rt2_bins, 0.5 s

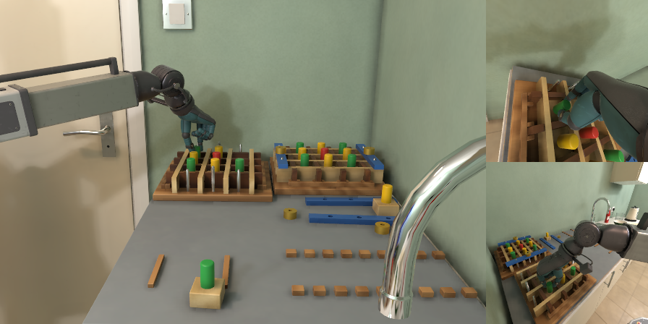R 764 350 1003, 1 1 -100, 80 60 1, 1, tips 15 33 122, 15 64 123, 7 33 70, -8 29 64, -17 31 56. Base. Camera 555 -880 1338, 26 92 -29, 96 -27 1

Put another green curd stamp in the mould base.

0 128 128 144 128 128 128 244 126 118 131 126 139 130 128 128 128 129 128 129 128 128 127 128 128 128
